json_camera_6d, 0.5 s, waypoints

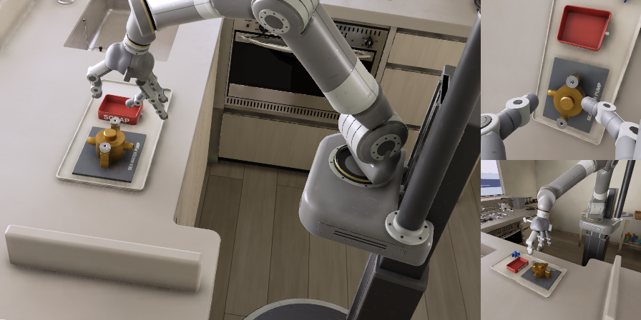R -311 -159 1615, -40 59 70, 92 25 31, 61, tips 0 -44 176, 30 121 160, 0 40 178, -30 124 157. Camera 1150, 11 -74 -66
{"arm": {"position": [-0.311, -0.159, 1.615], "rotation": [-0.010, -0.771, 0.637, 0.916, 0.248, 0.314], "gripper": 0.061, "thumb": [0.000, -0.044, 0.176], "index": [0.030, 0.121, 0.160], "middle": [0.000, 0.040, 0.178], "ring": [-0.030, 0.124, 0.157]}}

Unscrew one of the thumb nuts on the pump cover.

{"arm": {"position": [-0.318, -0.148, 1.647], "rotation": [0.584, -0.465, 0.665, 0.777, 0.557, -0.293], "gripper": 0.037, "thumb": [0.000, -0.033, 0.176], "index": [0.030, 0.124, 0.157], "middle": [0.000, 0.027, 0.178], "ring": [-0.030, 0.125, 0.157]}}
